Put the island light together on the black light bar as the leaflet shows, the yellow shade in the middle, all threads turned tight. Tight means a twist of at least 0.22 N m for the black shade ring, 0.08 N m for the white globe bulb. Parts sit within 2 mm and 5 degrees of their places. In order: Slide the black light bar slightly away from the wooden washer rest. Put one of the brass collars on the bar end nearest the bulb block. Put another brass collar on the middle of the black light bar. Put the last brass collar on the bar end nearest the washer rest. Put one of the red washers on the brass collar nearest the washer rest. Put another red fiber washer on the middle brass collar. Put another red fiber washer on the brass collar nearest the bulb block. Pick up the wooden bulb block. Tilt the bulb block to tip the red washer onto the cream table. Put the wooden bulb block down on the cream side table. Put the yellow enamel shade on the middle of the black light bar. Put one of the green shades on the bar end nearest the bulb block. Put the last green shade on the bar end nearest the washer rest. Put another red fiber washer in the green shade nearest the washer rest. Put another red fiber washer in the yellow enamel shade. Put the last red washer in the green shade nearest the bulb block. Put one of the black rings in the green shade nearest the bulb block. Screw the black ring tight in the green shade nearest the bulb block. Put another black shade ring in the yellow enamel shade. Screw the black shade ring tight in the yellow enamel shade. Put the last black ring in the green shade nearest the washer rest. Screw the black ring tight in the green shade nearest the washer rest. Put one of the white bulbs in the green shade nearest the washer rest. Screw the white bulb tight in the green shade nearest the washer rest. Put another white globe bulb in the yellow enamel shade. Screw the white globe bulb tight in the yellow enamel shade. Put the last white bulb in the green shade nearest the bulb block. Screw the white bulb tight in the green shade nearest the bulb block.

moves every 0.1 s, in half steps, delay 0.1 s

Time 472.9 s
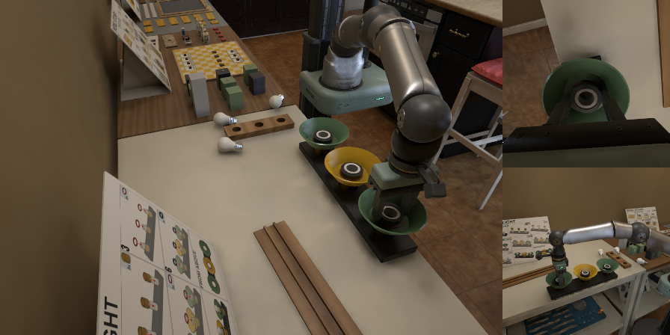C541 R568635361500600500402500482052e576570451

R500502500502500499507
hold
hold
R498500501500474500500
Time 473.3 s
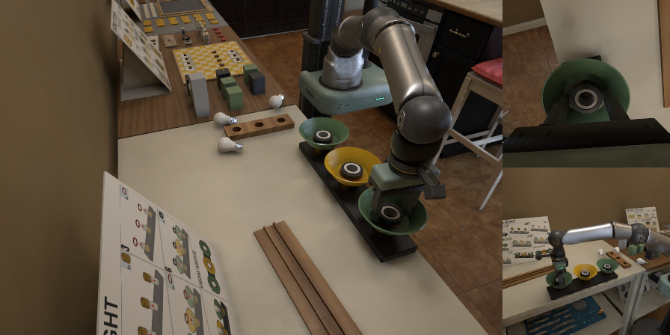C541 R568636361501600501402501482059e576571450

R498500501500428500500
R500500500500396500500e484500501
R500500500500388500500
R499500498499388498500
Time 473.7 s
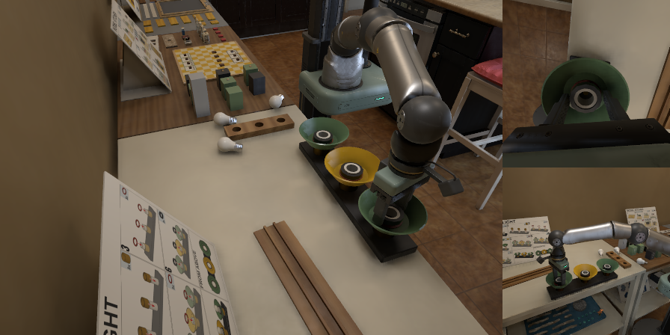C541 R568636361500600501428501430059e573571450

R502500499499388498500
R500500500500388500500
R500500500500388500500
R500502500500386500500
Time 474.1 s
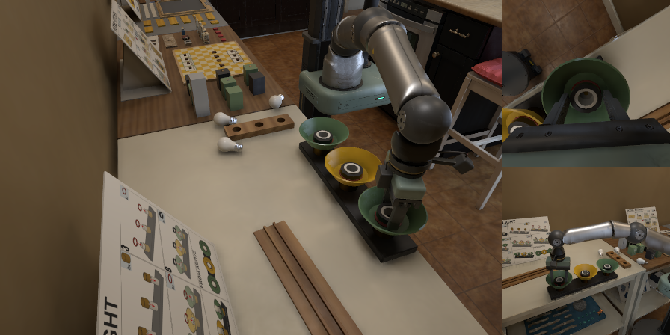C541 R568636361500600501507501400059e571571450

R500500500500388500500
R500498500502388499500
R500500500502388499500
R501500498499388498500
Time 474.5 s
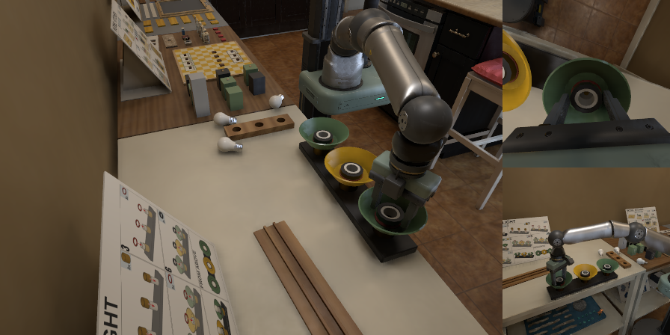C541 R568636360499600501581501441059e569572450

R502500499499388498500
R500500500500386500500e485506500
R500500500500386500500
R500500500500388500500
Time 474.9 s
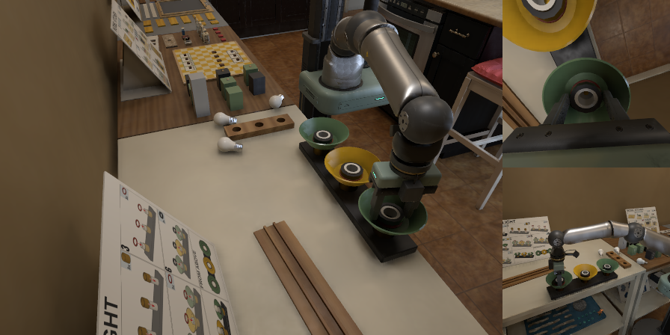C541 R568636360500600501597500525059e566573450

R501500502500388500500
R501500502500388500500
R500500500500388500500
R500502500500388500500
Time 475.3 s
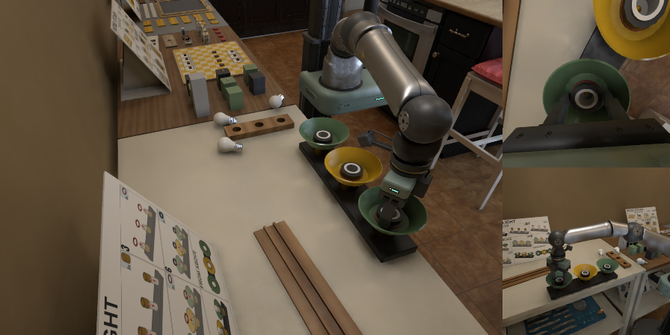C541 R568635361499600500544500590059e565573451

R500500500500388500500
R500500500500388500500
R500500500500388500500
R500500500500414500500
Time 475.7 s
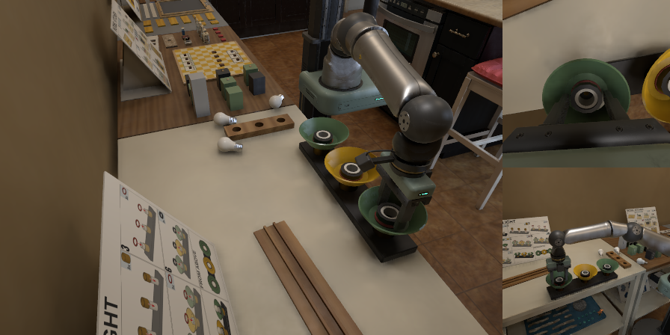C541 R568636361499600500459500591059e563574451

R500500500500460500500
R498500501500490500500
hold
hold
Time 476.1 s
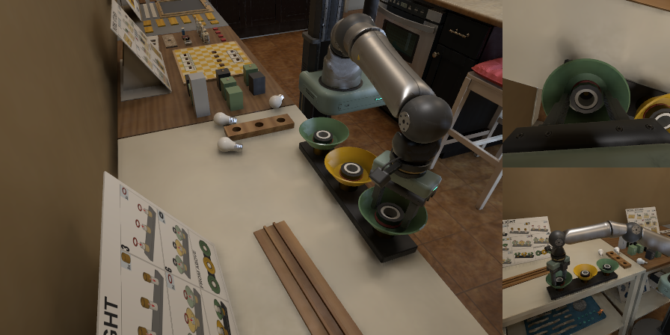C541 R568636361499600500435500576059e562574451

R502500499500502500489
hold
R500500500500500500493
hold
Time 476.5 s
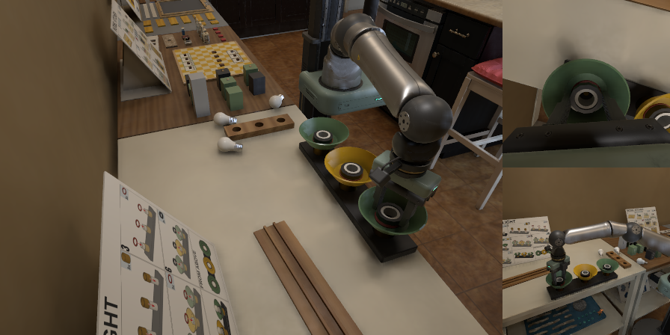C541 R568636361499600500435500576052e562574451

R500500500500526500500e496504499
R500500500500572500504
R500500500500602500500
R500500500500612500500
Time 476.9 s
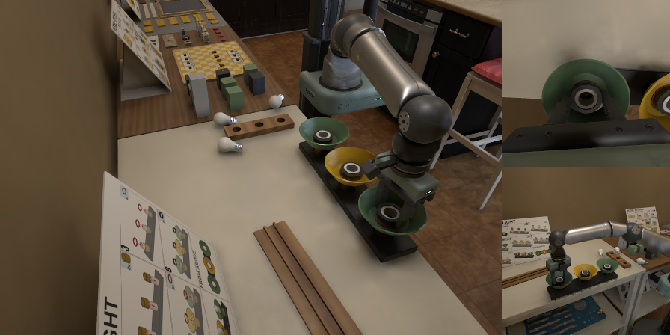C541 R568636361500600500477500597052e563574451

R500500500500612500500
R500500500500612500500
R499500498500612500500
R499500498501614502500
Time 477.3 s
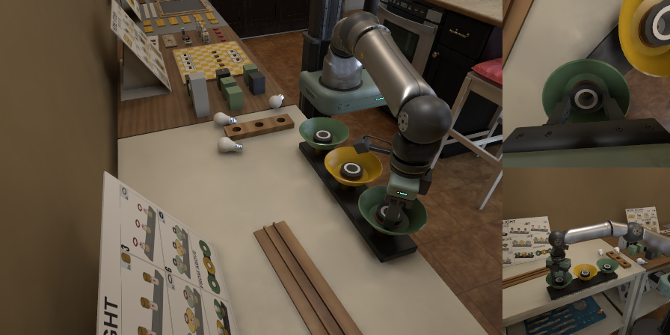C541 R568636361500600501560500580052e565573451

R499500498501612502500
R499500498501612502500
R499500498501612502500
R499500498501612502500e504502501
